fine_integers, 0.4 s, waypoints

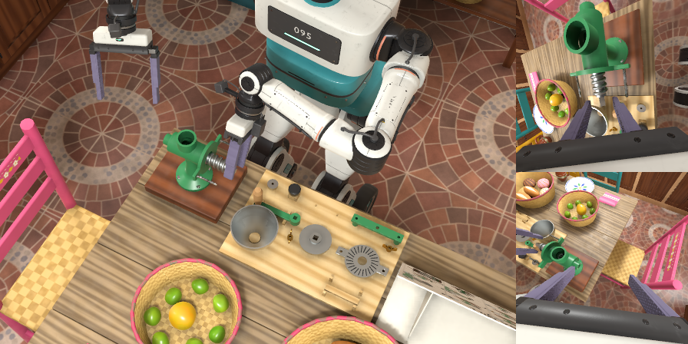R 477 -293 279, 43 26 -87, 44 -90 -5, 128. L 453 0 169, 43 3 -90, -90 -10 -43, 51. Base. Camera 1127 524 1664, -41 -27 -87, -55 84 -1
47688,-29288,27932,-28189,-6305,-7307,12800,45304,48,16944,-20733,18676,-4393,5052,0,0,0

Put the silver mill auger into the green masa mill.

47681,-29250,27940,-28201,-6303,-7298,12800,44962,3178,16919,-20680,18608,-4150,48,0,0,0
